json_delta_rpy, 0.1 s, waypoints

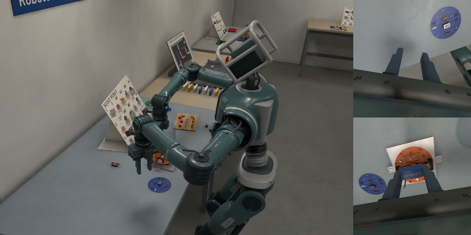R 415 78 968, 1 -1 -100, -1 -100 1, 43. L 358 379 1022, -1 0 -100, -60 -80 1, 37. Base. Camera -77 1322 1819, 27 -84 -48, -94 -33 4

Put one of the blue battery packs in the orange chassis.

{"right": {"position": {"x": 0.0, "y": 0.0, "z": -26.9}, "rotation": {"roll": -0.1, "pitch": 0.0, "yaw": -2.0}, "grip": 0.30}, "left": {"position": {"x": -0.5, "y": 0.3, "z": -0.3}}, "base": {"forward": 0.4, "left": -0.3, "turn_left": 0.0}}
